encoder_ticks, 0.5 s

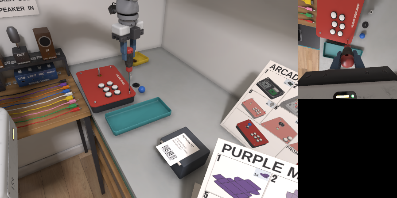R joints -26 35 93 0 52 96, 579 253 231, 0 1 -100, 94 34 1, 31. Torso joints 570. Base. Camera 319 -346 554, 40 66 -63, 88 -48 6
1754,2442,3102,2052,2644,3135,31,570,0,0,2048

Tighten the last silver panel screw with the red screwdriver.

1757,2442,3099,2052,2647,2379,22,570,0,0,2048
